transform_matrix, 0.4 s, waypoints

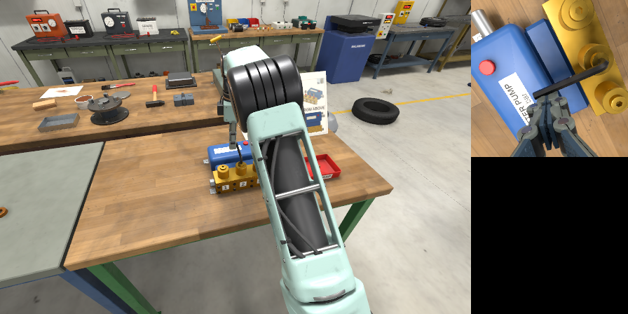R 623 124 1013, -2 1 -100, -100 -1 2, 0. Base. Camera 3 134 1485, 76 -3 -65, -3 -100 0
matrix: 0.006 -1.000 -0.015 0.623 -1.000 -0.006 0.012 0.124 -0.013 0.015 -1.000 1.013; gripper: 0.000
base: 0.000 0.000 0.000

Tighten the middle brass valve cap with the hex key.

matrix: 0.042 -0.999 -0.030 0.623 -0.999 -0.043 0.027 0.133 -0.028 0.029 -0.999 1.038
